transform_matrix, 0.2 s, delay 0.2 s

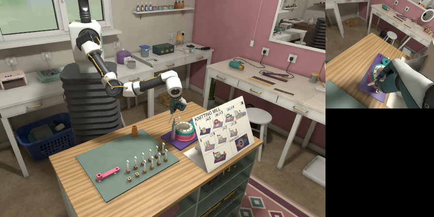R 465 -423 1004, -27 9 -96, 79 60 -16, 0, tips 15 39 124, 16 54 125, 7 45 63, -10 43 56, -22 42 51. Base. Camera 224 -1509 1672, 14 85 -51, 99 -15 2
matrix: -0.557 0.786 -0.268 0.465 0.798 0.596 0.089 -0.423 0.229 -0.164 -0.959 1.004; gripper: 0.000; thumb: 0.015 0.039 0.124; index: 0.016 0.054 0.125; middle: 0.007 0.045 0.063; ring: -0.010 0.043 0.056; little: -0.022 0.042 0.051
base: 0.000 0.000 0.000

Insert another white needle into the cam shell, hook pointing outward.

matrix: -0.814 0.578 -0.050 0.493 0.577 0.816 0.042 -0.394 0.065 0.005 -0.998 0.991; thumb: 0.016 0.048 0.121; index: 0.018 0.046 0.123; middle: 0.007 0.045 0.062
